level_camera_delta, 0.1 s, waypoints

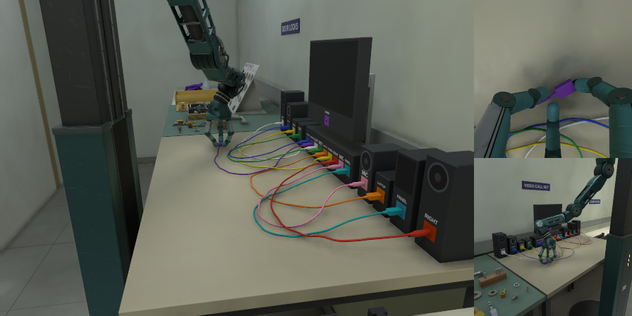R -73 340 1266, 0 100 3, 87 -2 49, 34, tips 0 -17 152, 37 21 152, -14 8 152. Base. Camera 1210, -1 30 95, 100 3 0

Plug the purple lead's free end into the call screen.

R500503500500501500499t500500500i499499500m500500500 B500500500
